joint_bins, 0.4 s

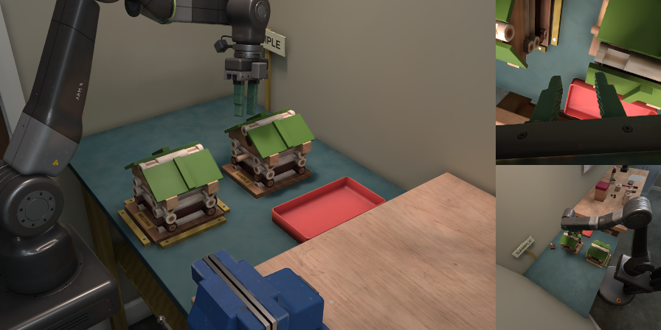R joints -10 39 66 -9 90 -93, 582 -7 211, -23 -20 -95, 94 22 -27, 36. Torso joints 447. Base. Camera -93 -884 743, 52 67 -52, 79 -62 -1

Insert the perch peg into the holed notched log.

101 159 89 77 137 145 83 128 128 128 128
